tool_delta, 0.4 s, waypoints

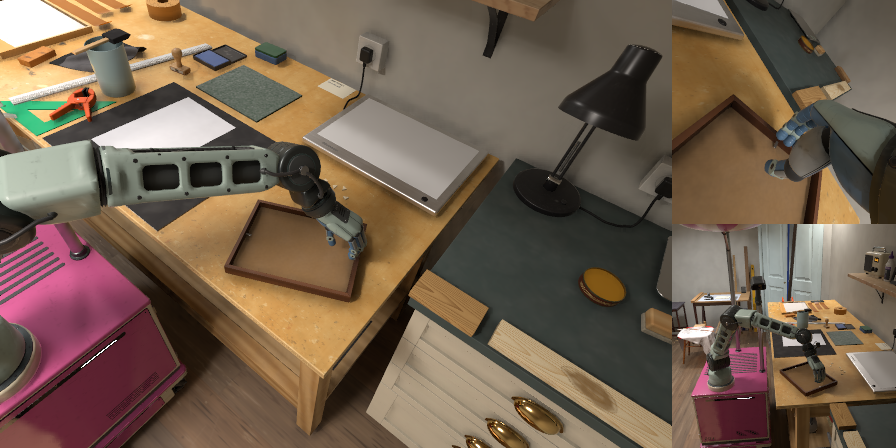R 73 635 514, 1 100 0, 98 -1 -20, 28, tips 12 19 105, 17 60 105, 3 60 106, -10 60 103, -23 62 92. Camera 1586, 7 75 66, 100 -9 0

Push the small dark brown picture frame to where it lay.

R500530518500500500501t500500500i500501500m500500500r500500500l500500500
